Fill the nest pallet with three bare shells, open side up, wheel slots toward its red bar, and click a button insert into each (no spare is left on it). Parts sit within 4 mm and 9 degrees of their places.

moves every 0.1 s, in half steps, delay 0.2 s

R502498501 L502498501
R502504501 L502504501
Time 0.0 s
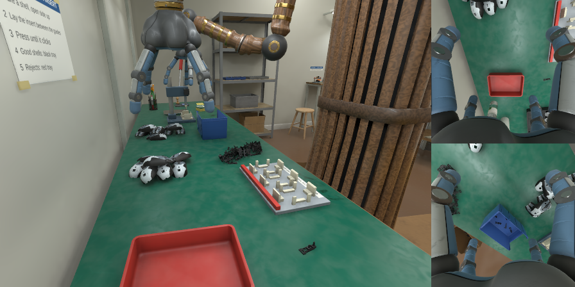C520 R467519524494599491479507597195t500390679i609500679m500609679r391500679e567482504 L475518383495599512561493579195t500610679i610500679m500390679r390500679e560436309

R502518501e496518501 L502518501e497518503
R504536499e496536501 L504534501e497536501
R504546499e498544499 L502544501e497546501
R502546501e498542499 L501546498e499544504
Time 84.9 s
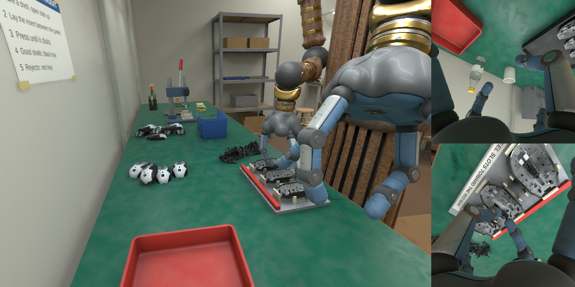C520 R552579414497600503402497480016t500482679i638500663m500517679r361500663e611496500 L541539305469589468591538517072t500546679i646500658m500454679r354500658e642495392

R502508501
R501500503498500499500
hold
hold
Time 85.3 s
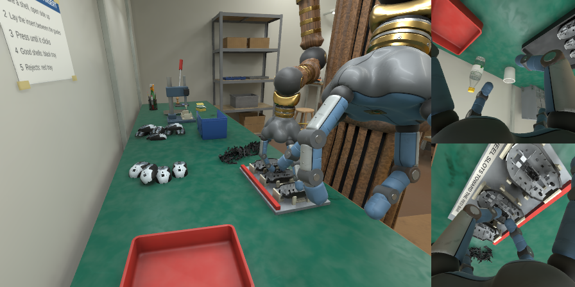C520 R552582413498600504401499483016t500482679i638500663m500517679r361500663e608496498 L541539305469589468591538517072t500546679i646500658m500454679r354500658e642495392

R499510502
R499522502498500499500
R501524503
R501520503498502499500
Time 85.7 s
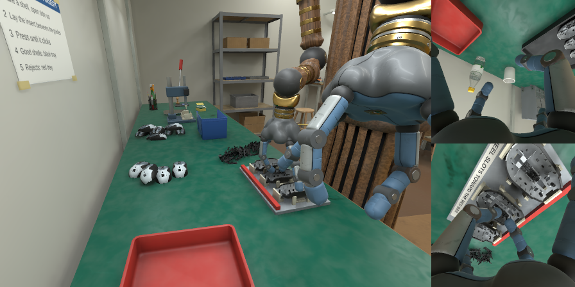C520 R552584413498600503401499483016t500482679i638500663m500517679r361500663e608496498 L541539305469589468591538517072t500546679i646500658m500454679r354500658e642495392

R501516503
R499512502500500500500
R499508502
R501506503
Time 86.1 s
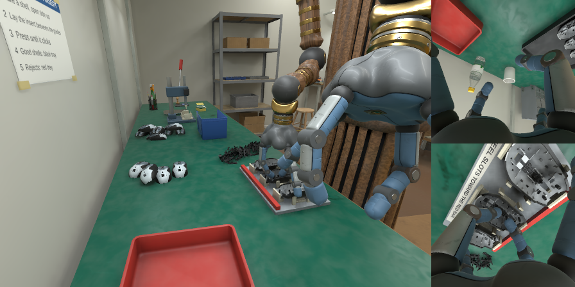C520 R552588413499600503401500484016t500482679i638500663m500517679r361500663e607496498 L541539305469589468591538517072t500546679i646500658m500454679r354500658e642495392

R501506503
R501506503
hold
Ri498500502m500499500
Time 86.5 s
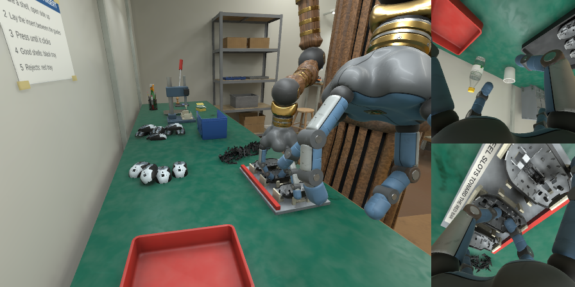C520 R552590413499600503401500484015t500482679i639500663m500517679r361500663e606497497 L541539305469589468591538517072t500546679i646500658m500454679r354500658e642495392

Rt500501500i500500501m500499500
Rt500499500i499500500m500500499
R501500503t500498500i501500499m500501499
Rt500497500i499500500m500502500
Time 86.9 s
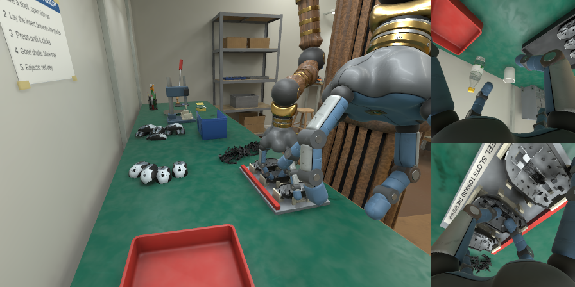C520 R552590413499600503401500484016t500482679i640500663m500518679r361500663e606497497 L541539305469589468591538517072t500546679i646500658m500454679r354500658e642495392

Rt500497500m500503500
Rt500499500
hold
hold
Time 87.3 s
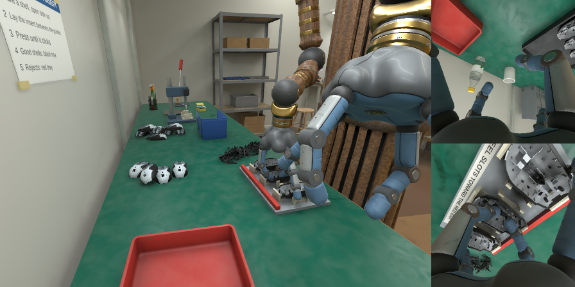C520 R552590413499600503401500484021t500478679i639500662m500520679r361500663e606497497 L541539305469589468591538517072t500546679i646500658m500454679r354500658e642495392

hold
R501486503
R501472503i499500501
R501462504i502500499m500501500r498500498
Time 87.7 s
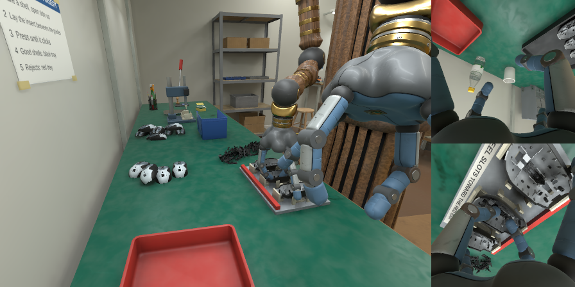C520 R552590413499600503401500484022t500479679i639500662m500521679r361500663e606497497 L541539305469589468591538517072t500546679i646500658m500454679r354500658e642495392

R499456510497496501500i505500497r496500496
R494458530495486503500i505500496r495500496
R489468551492476506500t500499500i504500497r495500496
R484474566489470509500
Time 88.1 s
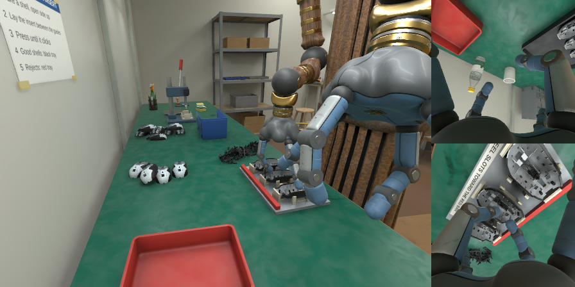C520 R552581414498600501402499481023t500479679i643500660m500521679r359500661e609496499 L541539305469589468591538517072t500546679i646500658m500454679r354500658e642495392

R482476574491468509500
R481480576492468512500
R480482573493468515500
R480486573495468515500
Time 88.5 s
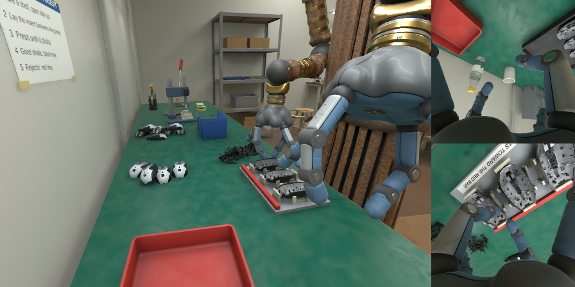C520 R548576429493599492409491460024t500478679i646500658m500522679r355500658e622492507 L541539305469589468591538517072t500546679i646500658m500454679r354500658e642495392

R480490573499468516500i500500499
R482492572500468519500
R482496572502470520500i501500499
R483498570504470520500
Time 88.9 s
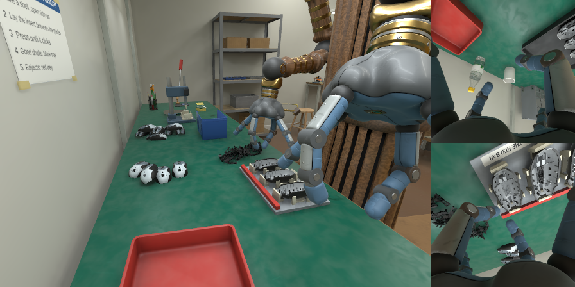C520 R543573445485598486424479439024t500478679i645500658m500522679r355500658e631486519 L541539305469589468591538517072t500546679i646500658m500454679r354500658e642495392

R483500570503470522500
R484504573500470519500
R482506574499468515500
R479508575497466509500
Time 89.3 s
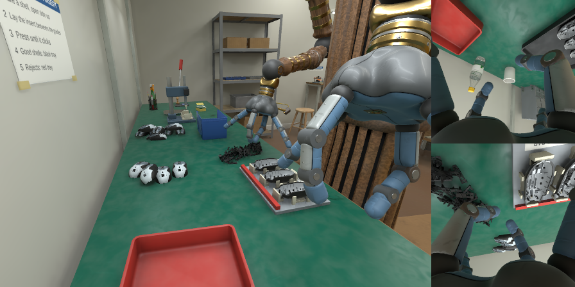C520 R539572460474595482445470422024t500478679i646500657m500522679r355500658e637480532 L541539305469589468591538517072t500546679i646500658m500454679r354500658e642495392

R479510575494466504500
R479512571491468495500
R480514567491468489500
R480514561490470486500
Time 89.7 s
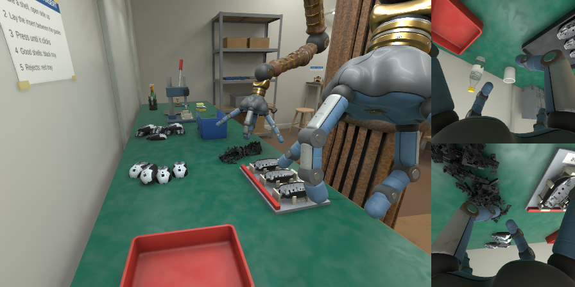C520 R535574476475593472468465412024t500478679i646500657m500522679r355500658e633474550 L541538305469589468591538517072t500546679i646500658m500454679r354500658e642495392

R482516555489472482500
R483514551488472479500
R484516547490472480500
R486520542491476482500
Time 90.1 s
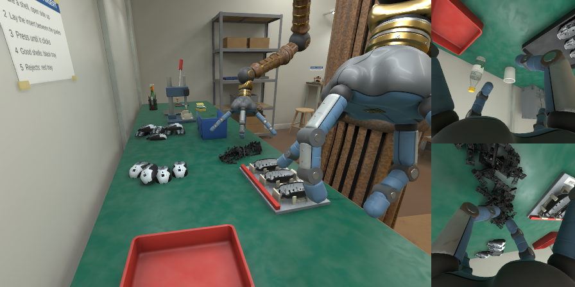C520 R531578489494592461485461409024t500478679i646500657m500522679r355500658e616470567 L541538305469589467591538517072t500546679i646500658m500454679r354500658e642495392

R489526534492482487500
R493530521494488492500e456504504
R499528508
R503516503501498498500
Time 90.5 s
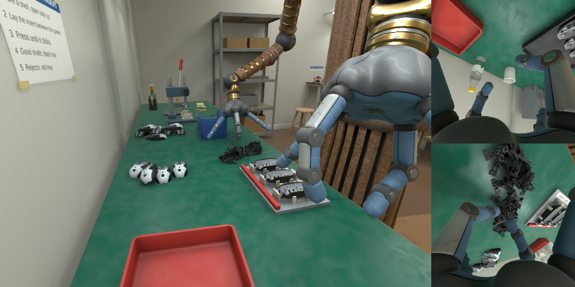C520 R528583498512588455495455411024t500478679i646500657m500522679r355500658e600469574 L541538305469589467591538517072t500546679i646500658m500454679r354500658e642495392

hold
hold
hold
hold
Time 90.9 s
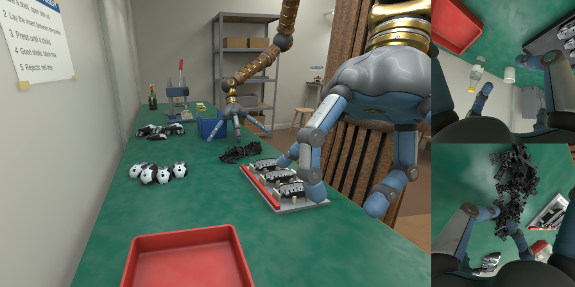C520 R528586498515588455496455411024t500478679i646500657m500522679r355500658e596470574 L541538305469589467591538517072t500546679i646500658m500454679r354500658e642495392

hold
R503498497
hold
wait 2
R503510492502498501500
